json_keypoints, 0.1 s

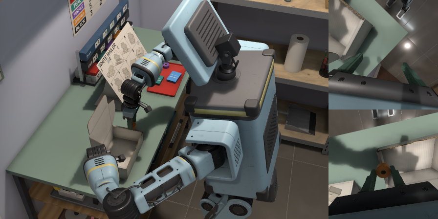R 455 -59 118, 4 0 -100, -9 100 0, 40. L 428 270 97, 3 -16 -99, -50 86 -15, 110. Base. Camera -147 1141 1447, 26 -69 -68, -94 -35 1
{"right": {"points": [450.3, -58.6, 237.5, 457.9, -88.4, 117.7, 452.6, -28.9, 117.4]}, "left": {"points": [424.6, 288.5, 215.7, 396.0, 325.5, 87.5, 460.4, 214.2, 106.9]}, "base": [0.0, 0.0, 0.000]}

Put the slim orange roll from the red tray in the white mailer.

{"right": {"points": [458.7, -9.6, 228.5, 465.9, -36.4, 108.7, 461.0, 17.2, 108.4]}, "left": {"points": [424.3, 288.7, 214.9, 395.6, 325.6, 86.7, 460.0, 214.4, 106.2]}}
